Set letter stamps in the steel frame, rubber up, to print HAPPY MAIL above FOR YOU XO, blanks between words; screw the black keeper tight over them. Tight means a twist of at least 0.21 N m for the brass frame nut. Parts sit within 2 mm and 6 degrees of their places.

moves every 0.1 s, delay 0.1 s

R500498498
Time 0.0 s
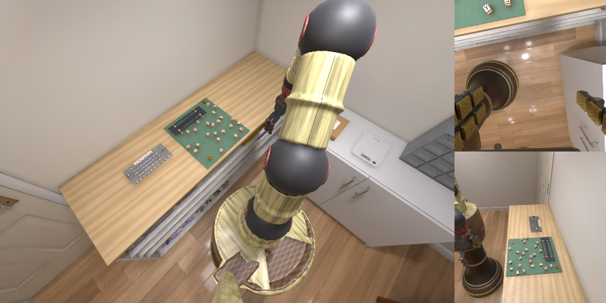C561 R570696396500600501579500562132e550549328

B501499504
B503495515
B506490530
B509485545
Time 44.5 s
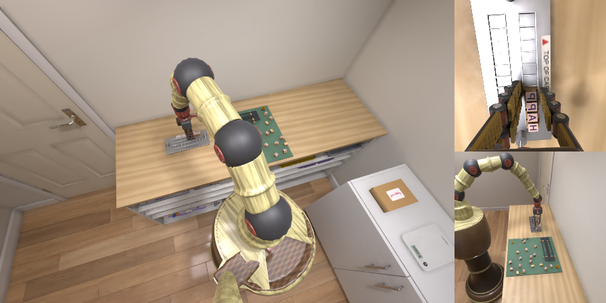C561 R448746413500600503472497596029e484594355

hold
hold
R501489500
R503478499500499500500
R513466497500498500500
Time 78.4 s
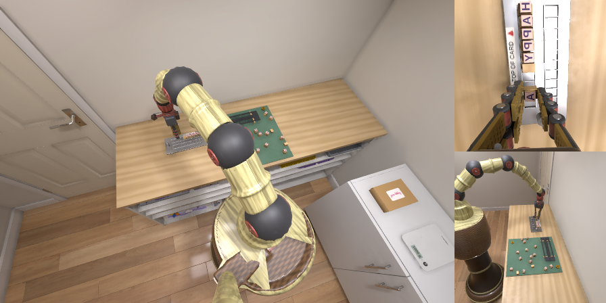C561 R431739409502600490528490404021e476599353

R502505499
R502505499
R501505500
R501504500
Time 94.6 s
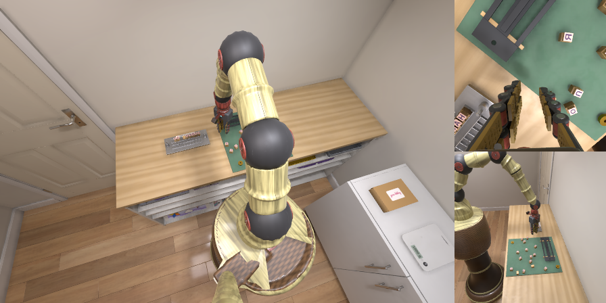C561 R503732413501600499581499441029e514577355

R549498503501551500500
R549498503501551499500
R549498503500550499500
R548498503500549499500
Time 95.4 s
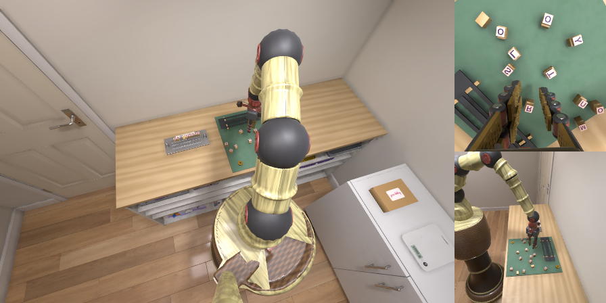C561 R542732416499600499458499409029e538577356

R535506502501539499500
R526510501500536499500
R517513501500532499500
R508514499500528499500
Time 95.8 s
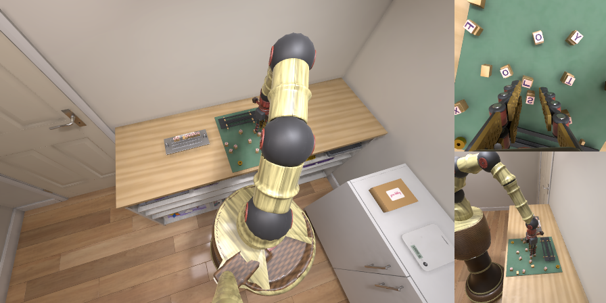C561 R555736418499600500417499444029e546580358

R503512499501524499500
R500509498501515499500
R500505498
hold
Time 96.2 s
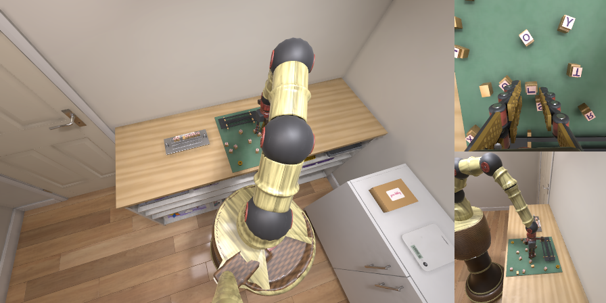C561 R556741417500600500405500469029e548584360

R500499499
hold
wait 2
R499498498
R498498497
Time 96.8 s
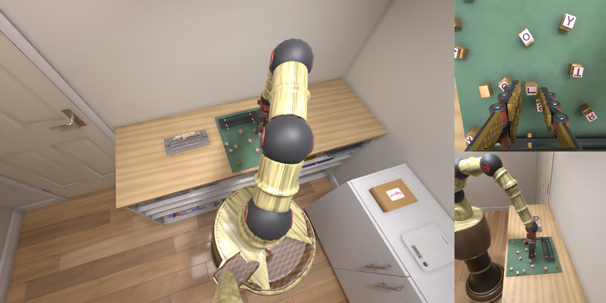C561 R557742418500600500405500468029e547585360

hold
hold
hold
R500500499500501500500
R500502499
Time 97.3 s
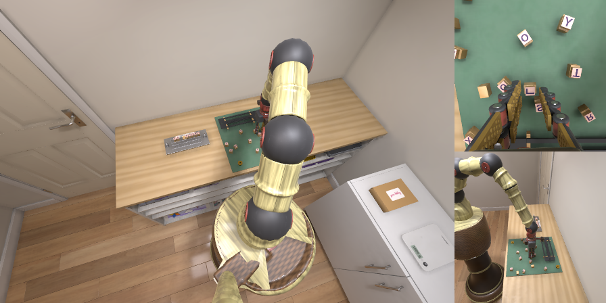C561 R556742417500600500405500468029e547585360

R499505499
R499507499
R500508498
R500508498500500500489
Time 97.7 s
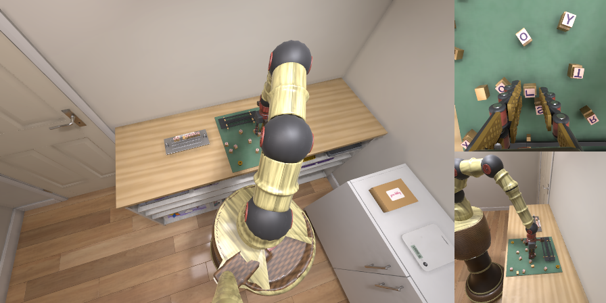C561 R556745417500600500405500469029e547586361

R500505499
R500502499
R500500499
hold
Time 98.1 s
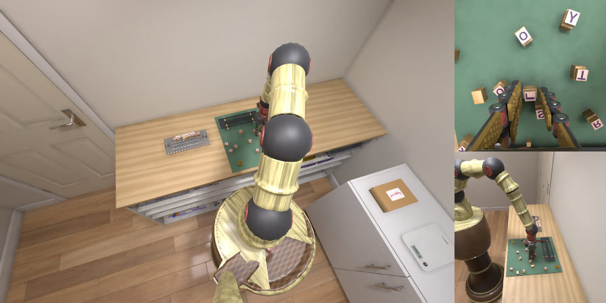C561 R556747417500600500405500469028e547589362

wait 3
R500498499500500500495
hold
hold
R500488498
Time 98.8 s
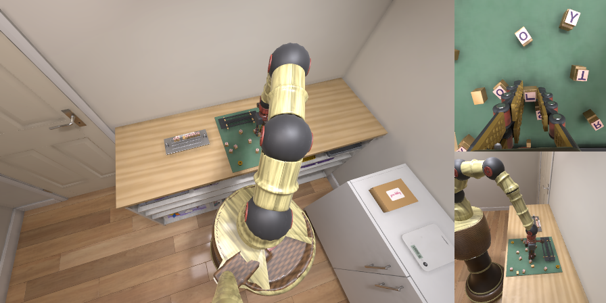C561 R556747417500600500405500469021e548589362

R499477498500499500500
R494466499500492500500
R486465497500483500500
R472471496500473500500
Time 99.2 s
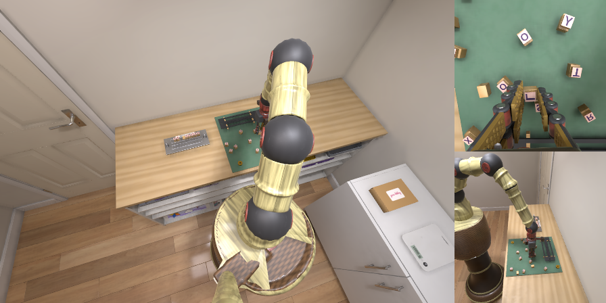C561 R555740417500600500406500466021e546584359

R460482494499467501500
R452491494498462501500
R451496494499460501500
R450498493499458501500
